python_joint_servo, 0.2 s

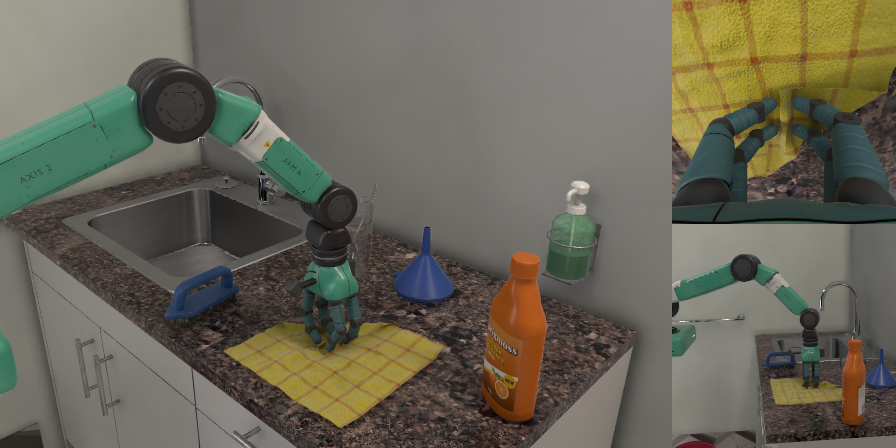R joints 14 63 73 -2 44 -102, 644 -148 16, 0 -3 -100, 0 100 -3, 16, tips 18 -15 146, 18 17 146, -18 17 146, -18 -15 147. Torso joints 932. Camera 8 -855 636, 62 68 -39, 74 -67 1
arm.servo_j([0.236, 1.095, 1.271, -0.042, 0.766, -1.779])
arm.gripper.move(0.016)
arm.move_thumb(0.018, -0.015, 0.146)
arm.move_index(0.018, 0.017, 0.146)
arm.move_middle(-0.018, 0.017, 0.146)
arm.move_ring(-0.018, -0.015, 0.147)
torso.move(0.932)

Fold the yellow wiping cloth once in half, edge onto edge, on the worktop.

arm.servo_j([0.221, 1.091, 1.282, -0.078, 0.754, -1.738])
arm.gripper.move(0.010)
arm.move_thumb(0.018, -0.011, 0.146)
arm.move_index(0.018, 0.014, 0.146)
arm.move_middle(-0.018, 0.013, 0.146)
arm.move_ring(-0.018, -0.010, 0.147)
